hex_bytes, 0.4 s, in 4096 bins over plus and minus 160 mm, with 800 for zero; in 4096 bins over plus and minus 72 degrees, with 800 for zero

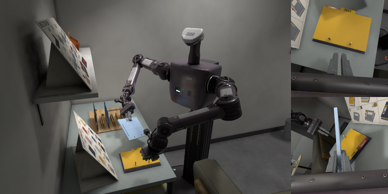R -110 660 1149, 18 34 -92, -69 71 13, 8. L 10 714 841, -23 85 47, 90 0 44, 7. Base. Camera 834, 0 40 92, 100 0 0

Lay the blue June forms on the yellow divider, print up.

7307CFACC82A902978FFF800800800800800800EBE800800800
